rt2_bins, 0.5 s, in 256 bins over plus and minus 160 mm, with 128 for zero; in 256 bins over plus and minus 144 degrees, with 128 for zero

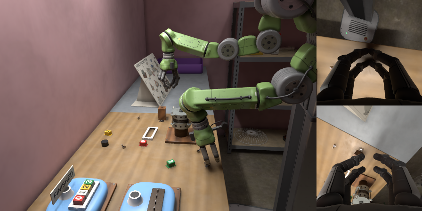R 530 -237 174, 0 0 -100, -80 -60 0, 19, tips 19 -17 146, 18 18 146, -18 18 147, -18 -18 147. L 254 201 30, -30 -8 -95, -25 97 0, 0, tips 18 5 146, 18 -8 146, -18 -7 147, -18 7 147. Base. Camera 214 987 563, 28 -89 -37, -96 -28 -4

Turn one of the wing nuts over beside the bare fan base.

0 128 128 128 128 128 128 216 128 128 128 128 128 128 128 128 128 128 128 128 132 129 148 125 138 128 183 128 146 129 128 111 130 128 108 130 128 147 130 128 128 128
